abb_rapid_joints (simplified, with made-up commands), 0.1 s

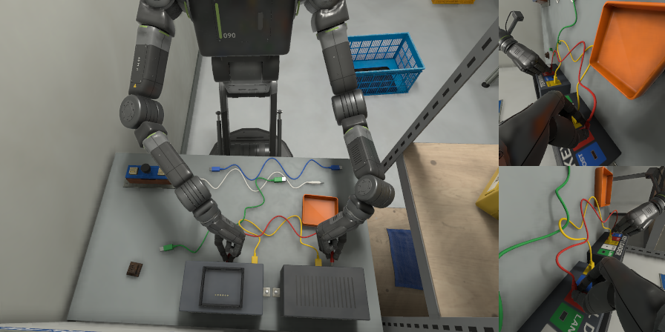R joints 55 16 -57 64 55 -43 -78, 657 -51 66, 74 -12 -67, -3 98 -21, 0, tips 22 41 123, 16 55 126, 6 45 63, -10 43 56, -22 42 51. L joints 41 18 -11 63 54 -68 -116, 649 239 63, 71 8 -70, 9 97 20, 0, tips 12 -37 125, 16 -56 126, 6 -44 66, -10 -42 58, -21 -40 53. Torso joints 376. Base. Camera 802 29 901, -46 -2 -89, 0 100 -3
T_ROB_R: MoveAbsJ [54.9,16.3,-57.4,64.0,55.1,-43.2,-77.6], v10, fine, tool0;
T_ROB_R: g_MoveTo 0.0;
T_ROB_R: Set_thumb [21.6,41.1,123.1];
T_ROB_R: Set_index [16.0,55.1,126.2];
T_ROB_R: Set_middle [6.4,45.0,62.9];
T_ROB_R: Set_ring [-10.0,42.7,56.2];
T_ROB_R: Set_little [-22.1,41.9,51.2];
T_ROB_L: MoveAbsJ [41.3,18.0,-11.0,63.2,54.3,-68.4,-116.2], v10, fine, tool0;
T_ROB_L: g_MoveTo 0.0;
T_ROB_L: Set_thumb [11.5,-37.2,124.8];
T_ROB_L: Set_index [15.9,-56.2,126.3];
T_ROB_L: Set_middle [6.4,-43.9,65.9];
T_ROB_L: Set_ring [-9.9,-41.8,58.4];
T_ROB_L: Set_little [-21.4,-40.5,53.1];
Set_torso [375.8];
Set_base [0.0,0.0,0.0];

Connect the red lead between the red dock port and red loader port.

T_ROB_R: MoveAbsJ [54.4,16.5,-57.4,64.5,54.0,-42.7,-76.9], v20, fine, tool0;
T_ROB_R: Set_thumb [17.6,61.1,114.1];
T_ROB_R: Set_index [21.0,29.1,113.2];
T_ROB_R: Set_middle [6.4,45.2,63.5];
T_ROB_R: Set_ring [-10.2,43.0,56.7];
T_ROB_R: Set_little [-21.7,41.9,51.1];
T_ROB_L: MoveAbsJ [41.3,18.0,-11.0,63.1,54.3,-68.4,-116.2], v20, fine, tool0;
T_ROB_L: Set_thumb [12.5,-44.3,122.8];
T_ROB_L: Set_index [17.1,-47.6,123.7];
T_ROB_L: Set_middle [6.3,-43.9,66.0];
T_ROB_L: Set_ring [-10.0,-41.8,58.3];
T_ROB_L: Set_little [-21.0,-40.5,53.3];
Set_base [0.4,0.0,0.0];
